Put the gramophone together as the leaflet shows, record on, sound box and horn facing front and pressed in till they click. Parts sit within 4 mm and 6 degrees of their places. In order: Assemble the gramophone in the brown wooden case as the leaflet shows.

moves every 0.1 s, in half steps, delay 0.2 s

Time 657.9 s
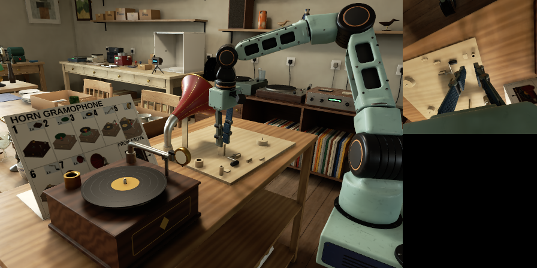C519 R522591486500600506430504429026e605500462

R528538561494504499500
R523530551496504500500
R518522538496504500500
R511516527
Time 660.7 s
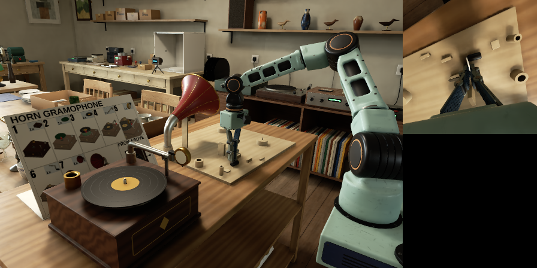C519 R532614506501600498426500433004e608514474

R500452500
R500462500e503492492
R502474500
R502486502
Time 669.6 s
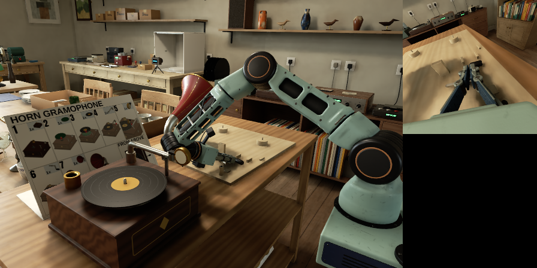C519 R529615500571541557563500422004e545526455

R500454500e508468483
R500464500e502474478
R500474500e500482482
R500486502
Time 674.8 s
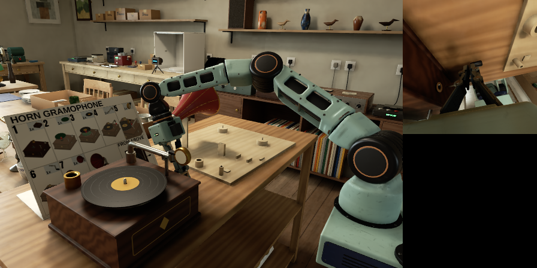C519 R488610455536590475559500581004e549529461

R498500498
R495500493502500502500
R493502491
R493502491500500502500
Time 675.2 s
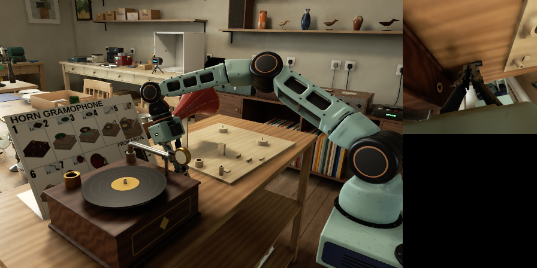C519 R488611455535590475559500581004e549528461

R493500491500500502500
R493500491
R493500491
R493500491
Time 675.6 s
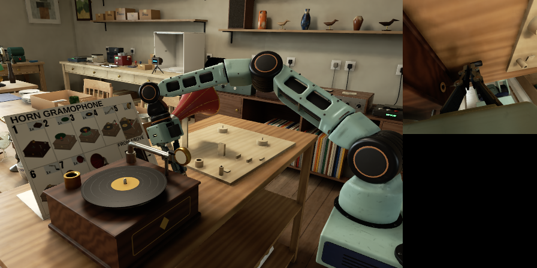C519 R486611453534591475559500581004e548528460

R493500491
R493500491
R495500491
R495498491
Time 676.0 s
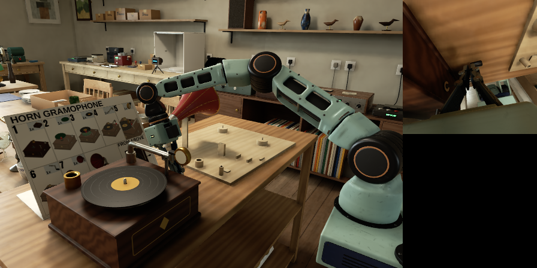C519 R484611451534591475559500581004e547529459

R493500489
R493500489
R493500491
R493500491
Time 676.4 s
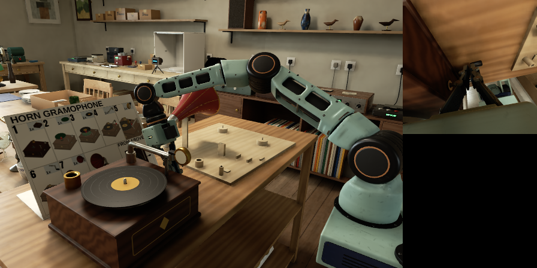C519 R483611449534591475559500581004e546529458

R493500491
R495500491
R495500491
R493500491
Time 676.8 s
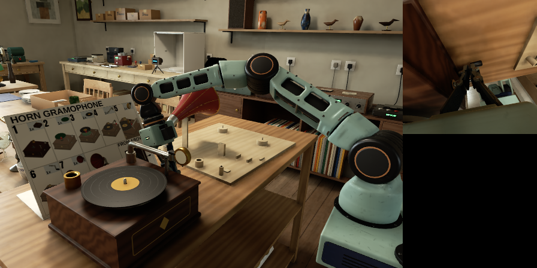C519 R482611447534591475559500581004e544529457

R493500491
R493500489
hold
R498500500
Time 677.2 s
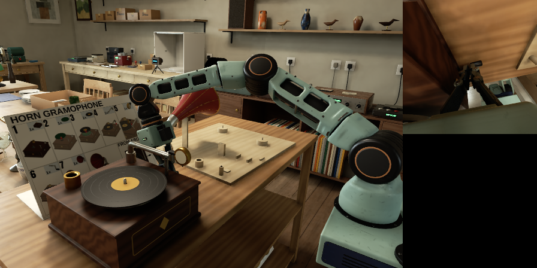C519 R480611445534591475559500581004e543530456

R500500500500500500510
R500500500500500500507
hold
hold
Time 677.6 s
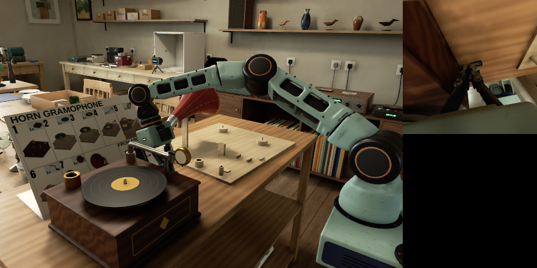C519 R480611445534591475559500581011e543530456

hold
hold
R491482507
R482464516
R484448518
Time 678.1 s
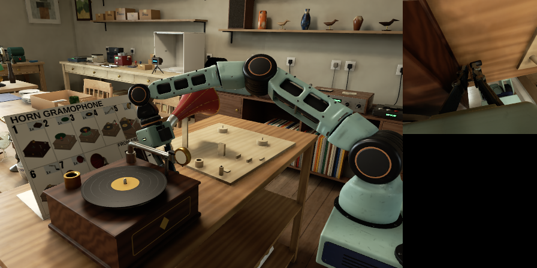C519 R479609446534591475559500581013e542530455

R496434518
R521422510
R544420501502500502500
R560436504505502507500e579422516
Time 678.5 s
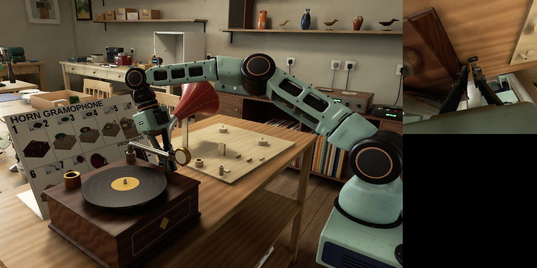C519 R479595449534591475559500581013e543527453

R559466512511504513500e589422515
R535510530516504520500e579440512
R511542547522506524500
R498556558523506527500
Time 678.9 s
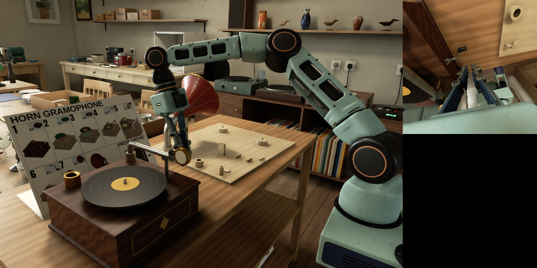C519 R490588452524596483560500580013e561510456

R497550562523504527500
R497542566523504527500
R497538570525502527500
R498530572525500527500
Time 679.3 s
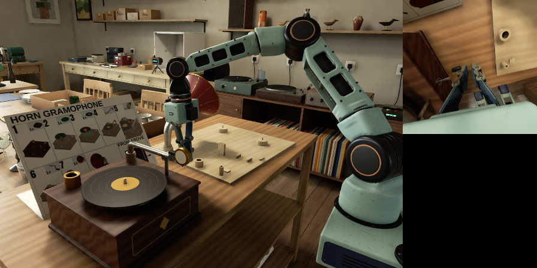C519 R489599466503600500564498577013e571504457

R498522576525498529500
R498514578525496527500
R496508580527496527511
R494500580527494527500
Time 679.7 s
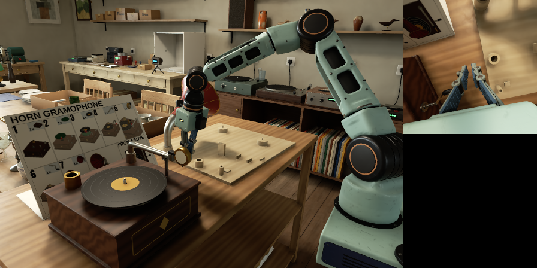C519 R489605482483597518563497577013e579500456

R492494580525490527533
R490488577523488527500
R488486573523486527524
R489482569521484526500
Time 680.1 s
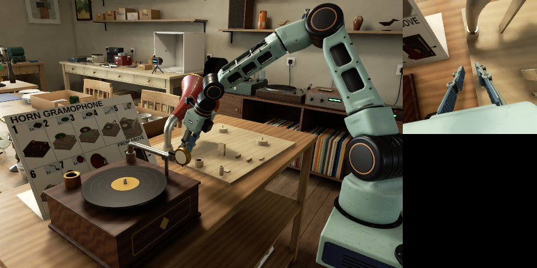C519 R487604500462586533559495581046e584497454

R488482559517482526500
R491486545514480524500
R493486531510480523500e465490468
R493480527506480523500e468494477
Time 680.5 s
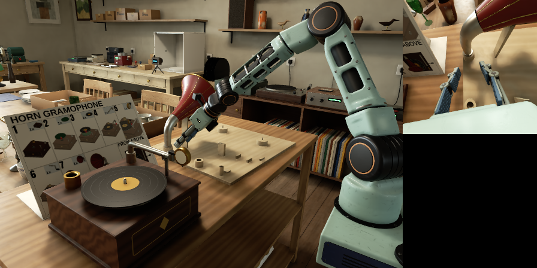C519 R484602512442573537549494587057e584495452

R493476525506480523500e493506505
R498486516504480521500
R499490512502482518500
R497492506500486516500
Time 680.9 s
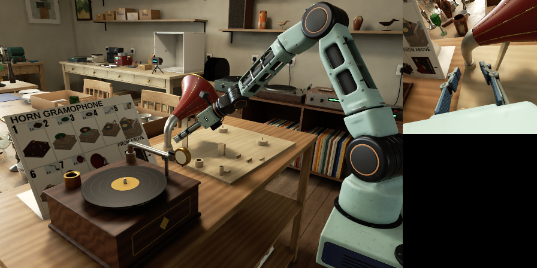C519 R483598517426560529535498594057e582496451

R500494504501490512500
R500496502499494506500
hold
hold
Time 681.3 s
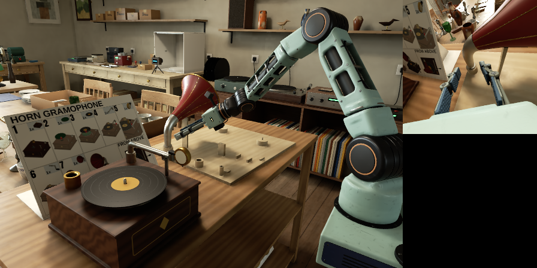C519 R483597518419553523527501596057e584498456

hold
R481512506500500502495
R463522510502500502489
R454528513
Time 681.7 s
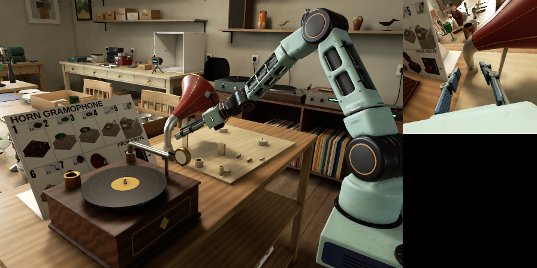C519 R482597519418553522527502596057e583499457

R457526511
R465522510
R471518507
R479512506
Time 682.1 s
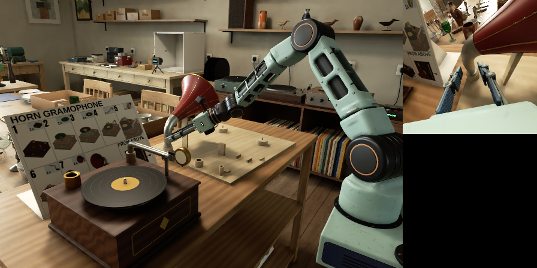C519 R472603521418553522527501596046e577506462

R483510506
R492506503
hold
hold
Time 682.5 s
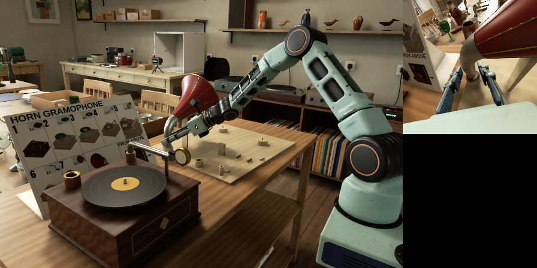C519 R468605522418553523527501596046e575509463

R500500500500500500460
R500500500500500500460
R500500500500500500460
R500500500500500500462
